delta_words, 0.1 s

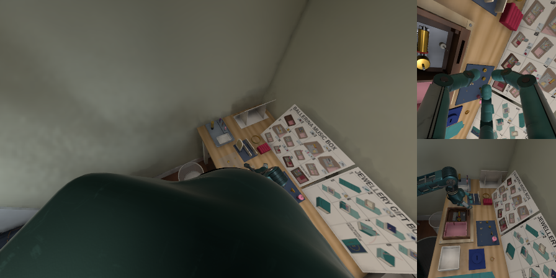R 314 759 201, 49 79 37, 79 -58 19, 22, tips 0 -21 153, 16 9 152, -16 9 152. Base. Camera 1687, 0 88 48, 100 0 0

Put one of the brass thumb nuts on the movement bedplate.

R right 21 up 2 away 2 tipaway 8 cw 15 tipleft 7 open 1t500501500i501500500m499500500 B500500500
